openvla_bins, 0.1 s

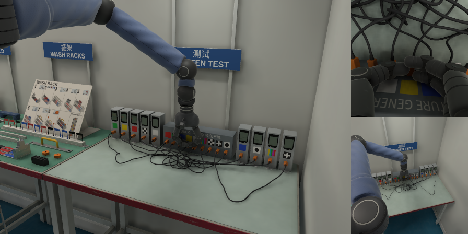R 55 134 1250, 4 91 42, -93 -12 34, 0, tips 0 -11 158, 15 0 155, -15 17 161. Base. Camera 543, 2 -95 -30

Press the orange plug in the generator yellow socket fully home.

128 127 127 128 127 128 0 128 128 128 128 128 128 128 128 128 128 128 128
